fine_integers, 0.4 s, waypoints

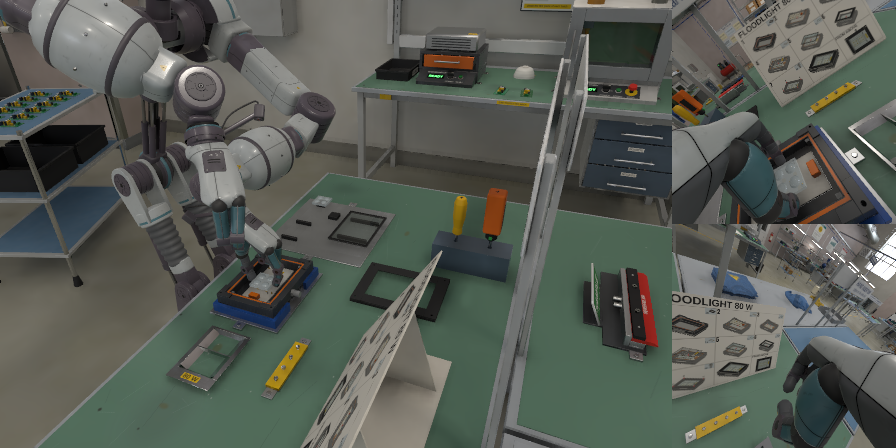R 702 -491 1108, 1 0 -100, 70 -72 1, 4, tips 25 41 133, 27 76 135, 9 54 93. L 584 -300 861, 2 0 -100, -99 -11 -2, 28, tips 22 -24 153, 22 -90 154, 9 -54 81. Base. Camera 1210 -995 1550, -44 73 -51, 87 50 -3
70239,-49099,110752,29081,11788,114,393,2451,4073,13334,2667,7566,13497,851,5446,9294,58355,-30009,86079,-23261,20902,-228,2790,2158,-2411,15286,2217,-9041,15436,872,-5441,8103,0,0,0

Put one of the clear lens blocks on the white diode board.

70229,-49058,110757,29079,11787,112,386,2449,4063,13334,2661,7587,13507,859,5473,9329,58229,-29910,85634,-23454,20839,-67,1294,2215,-2986,15217,2284,-8521,15362,870,-5443,8092,-12,7,0
